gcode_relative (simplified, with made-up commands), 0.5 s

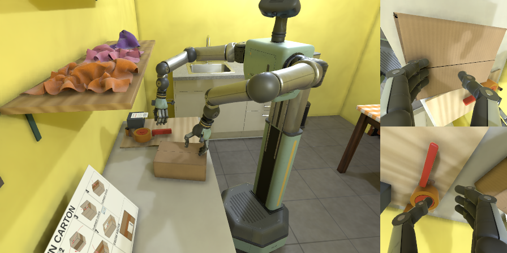R 609 -296 154, 21 9 -97, -23 97 4, 45, tips 0 -32 145, 23 31 147, 0 31 147, -23 31 146. L 510 31 134, 30 -18 -94, 80 -49 35, 59, tips 0 39 145, 23 -38 147, 0 -38 147, -23 -38 147. Base. Camera 870 862 786, -33 -80 -50, -92 38 -1

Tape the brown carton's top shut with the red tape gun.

T1 G91 G1 X4.8 Y-53.0 Z-37.4 A-2.4 B3.5 C-28.7 S45.6
T2 G91 G1 X0.0 Y0.0 Z0.0 A0.0 B0.0 C0.0 S60.2
T2 M100 (index) 0.0 -1.4 -0.9
T2 M100 (middle) 0.0 -0.9 0.6
